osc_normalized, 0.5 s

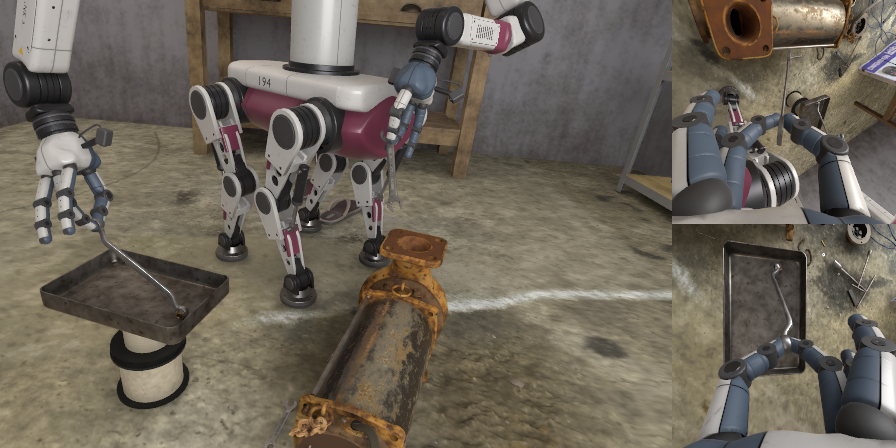R 129 -607 340, 49 6 -87, 49 -84 22, 0, tips 0 -5 142, 23 78 145, 0 6 146, -23 78 145. L 365 -126 475, 2 -49 -87, 31 -83 47, 0, tips 0 6 143, 23 -78 145, 0 -10 146, -23 -77 145. Camera 851 -818 660, -61 68 -41, 72 69 7

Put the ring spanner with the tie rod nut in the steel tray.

[-0.145, -0.129, -0.362, -0.216, 0.288, 0.028, 1.00, 0.000, 0.000, 0.000, 0.000, 0.000, 0.000, 0.000, 0.000, 0.000, 0.000, 0.000, 0.000, 0.000, 0.000, 0.000, 0.000, 0.000, 0.000, 1.00, 0.000, 0.000, 0.000, 0.000, 0.000, 0.000, 0.000, 0.000, 0.000, 0.000, 0.000, 0.000]
